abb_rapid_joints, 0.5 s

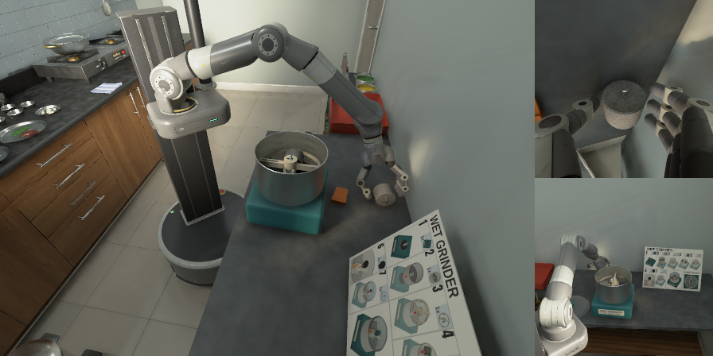R joints -50 65 -6 64 -40 38 11, 677 515 45, 51 2 -86, 54 77 34, 79, tips 0 -52 176, 30 50 178, 0 50 178, -30 50 178. Torso joints 745. Base. Camera 1068 -176 727, -66 36 -66, 50 86 -3
MoveAbsJ [-50.5,65.0,-6.4,64.1,-40.2,38.5,11.4], vmax, fine, tool0;
g_MoveTo 79.1;
Set_thumb [0.0,-52.4,175.6];
Set_index [30.3,49.7,177.7];
Set_middle [0.0,50.0,177.9];
Set_ring [-30.3,50.2,178.3];
Set_torso [744.6];
Set_base [0.0,0.0,0.0];

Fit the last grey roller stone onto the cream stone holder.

g_MoveTo 61.6;
Set_thumb [0.0,-43.3,175.7];
Set_index [30.3,40.4,177.7];
Set_middle [0.0,40.6,177.9];
Set_ring [-30.3,40.9,178.3];
Set_base [0.3,0.0,0.0];
